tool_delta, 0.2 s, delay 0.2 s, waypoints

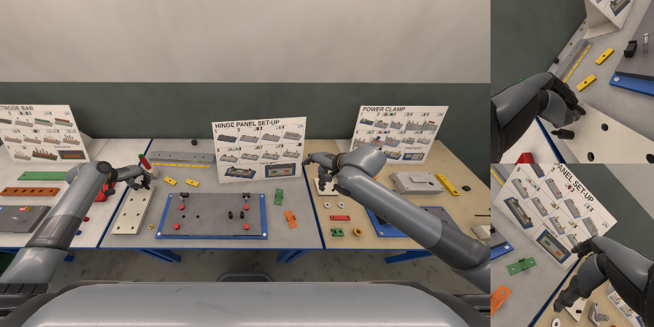R 264 524 355, 1 100 0, -26 1 97, 96, tips 17 -13 122, 29 106 123, 6 107 125, -18 107 121. L -464 645 384, 0 100 0, -51 0 -86, 10, tips 17 -34 123, 25 -63 125, 6 -58 124, -13 -40 65. Base. Head 0 52. Camera 714, 0 79 61, 100 0 0

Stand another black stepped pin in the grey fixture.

R500499500500500500500t500500500i500500500m500500500r500500500 L516499475499500498490t501493499i500506499m500503500r500500497 B500500500
